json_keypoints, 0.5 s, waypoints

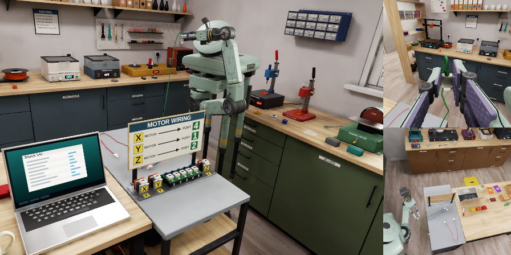R 410 -23 576, 8 -98 -17, -100 -8 0, 17. Base. Camera 1684 913 704, -77 -51 -38, -58 81 9
{"arm": {"points": [400.7, 95.1, 596.6, 428.4, -21.3, 575.9, 391.4, -24.2, 575.9]}, "base": [0.0, 0.0, 0.000]}

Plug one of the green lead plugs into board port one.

{"arm": {"points": [400.7, 95.1, 596.6, 420.0, -22.0, 575.9, 399.7, -23.6, 576.0]}, "base": [0.1, 0.0, 0.000]}
